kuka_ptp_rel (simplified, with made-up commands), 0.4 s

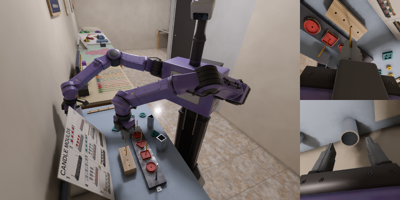R joints 116 53 37 69 92 70 -158, 594 -493 118, 14 -9 -99, 57 82 0, 67. L joints 120 -10 51 71 -21 -77 85, 501 -86 178, 0 -1 -100, 7 -100 1, 4. Torso joints 767. Base. Camera 826 343 718, -65 -55 -52, -66 75 3

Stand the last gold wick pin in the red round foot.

R: PTP_REL {A1 -0.08, A2 0.05, A3 0.00, A4 0.05, A5 -0.01, A6 -0.14, A7 0.08}
L: PTP_REL {A1 7.31, A2 12.95, A3 -2.66, A4 20.48, A5 -7.36, A6 8.03, A7 -0.24}
L: GRIP(0.0)
SET_torso({t1 1.0})
